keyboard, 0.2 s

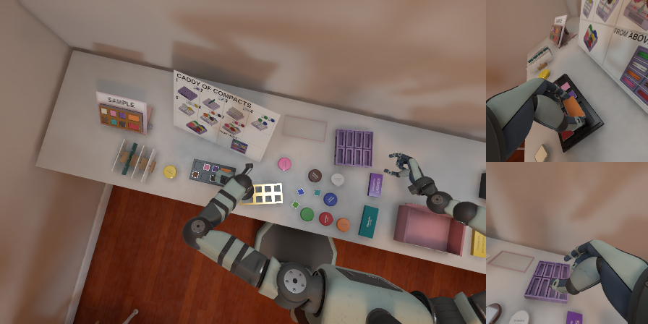R 519 1003 119, -62 75 24, 37 1 93, 28, tips 13 11 104, 13 68 105, 5 36 63, -8 34 55. L -81 1189 106, 6 96 28, 98 0 -22, 28, tips 13 -11 105, 13 -66 105, 6 -38 53, -9 -36 47. Base. Camera 1239, -1 99 12, 100 1 0

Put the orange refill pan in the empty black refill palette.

R> w1 L> d1 f10 w2 k1 x15 thumb -1 4 2 index -1 -3 1
